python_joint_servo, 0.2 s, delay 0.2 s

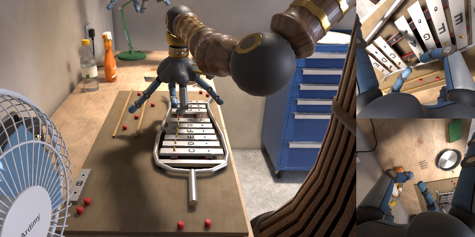R joints 64 81 -81 78 79 -96 -110, 728 -570 310, 0 0 -100, -54 84 0, 23, tips 0 -21 179, 146 0 158, 0 21 179, -144 0 159. L joints 34 52 -97 108 51 -93 -1, 550 4 72, 3 -3 -100, -26 96 -4, 35, tips 0 27 163, 146 0 157, 0 -28 163, -144 0 159. Torso joints 525. Base. Camera 534 932 499, 1 -90 -44, -100 -1 0
right.servo_j([1.114, 1.414, -1.421, 1.363, 1.384, -1.678, -1.918])
right.gripper.move(0.023)
right.move_thumb(0.000, -0.021, 0.179)
right.move_index(0.146, 0.000, 0.158)
right.move_middle(0.000, 0.021, 0.179)
right.move_ring(-0.144, 0.000, 0.159)
left.servo_j([0.599, 0.911, -1.696, 1.881, 0.886, -1.623, -0.015])
left.gripper.move(0.035)
left.move_thumb(0.000, 0.027, 0.163)
left.move_index(0.146, 0.000, 0.157)
left.move_middle(0.000, -0.028, 0.163)
left.move_ring(-0.144, 0.000, 0.159)
torso.move(0.525)
base.move(0.000, 0.000, 0.000)

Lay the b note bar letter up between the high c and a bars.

right.servo_j([1.115, 1.413, -1.421, 1.362, 1.384, -1.678, -1.920])
right.move_ring(-0.146, 0.000, 0.158)
left.servo_j([0.720, 0.902, -1.617, 1.795, 0.889, -1.653, 0.150])
left.gripper.move(0.036)
left.move_index(0.145, 0.000, 0.158)
left.move_ring(-0.146, 0.000, 0.157)
